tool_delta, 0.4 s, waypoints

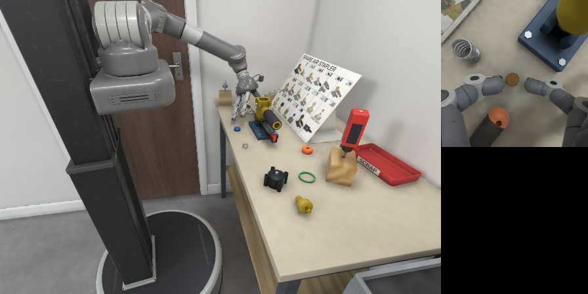R 167 443 991, 34 85 -40, -71 -5 -70, 26, tips 0 -26 158, 30 124 157, 0 23 160, -30 125 157. Base. Camera 1295, -1 54 84, 100 1 0

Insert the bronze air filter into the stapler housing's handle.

R498500506500500500500t500500499i500500500m500500500r500500500
